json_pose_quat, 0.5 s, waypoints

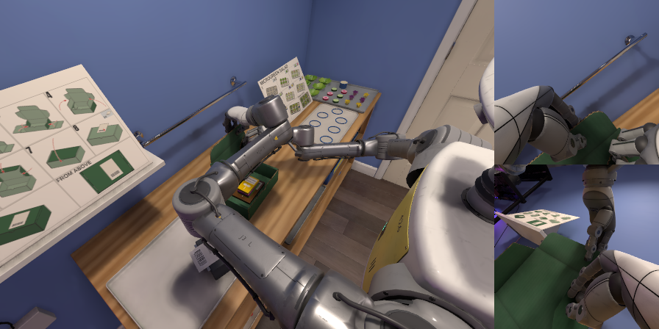R 649 -212 175, 63 50 -59, 46 38 80, 9, tips 17 38 134, 25 63 136, 7 64 135, -12 61 130. L 678 -178 268, 35 -2 -94, -94 5 -35, 0, tips 17 -43 133, 25 -57 136, 6 -56 134, -11 -54 131. Base. Camera 202 338 762, 46 -55 -69, -80 -60 -5
{"right": {"position": [0.649, -0.212, 0.175], "rotation": [0.196, 0.383, 0.806, 0.405], "gripper": 0.009, "thumb": [0.017, 0.038, 0.134], "index": [0.025, 0.063, 0.136], "middle": [0.007, 0.064, 0.135], "ring": [-0.012, 0.061, 0.130]}, "left": {"position": [0.678, -0.178, 0.268], "rotation": [0.121, -0.678, 0.714, -0.129], "gripper": 0.000, "thumb": [0.017, -0.043, 0.133], "index": [0.025, -0.057, 0.136], "middle": [0.006, -0.056, 0.134], "ring": [-0.011, -0.054, 0.131]}, "base": [0.000, 0.000, 0.000]}

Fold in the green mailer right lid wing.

{"right": {"position": [0.648, -0.226, 0.173], "rotation": [0.169, 0.324, 0.833, 0.414], "thumb": [0.016, 0.038, 0.135], "index": [0.024, 0.063, 0.136], "middle": [0.007, 0.063, 0.136], "ring": [-0.011, 0.066, 0.133]}, "left": {"position": [0.678, -0.178, 0.263], "rotation": [0.121, -0.678, 0.714, -0.127], "thumb": [0.021, -0.079, 0.114], "index": [0.019, -0.033, 0.123], "middle": [0.005, -0.047, 0.129], "ring": [-0.011, -0.047, 0.128]}}
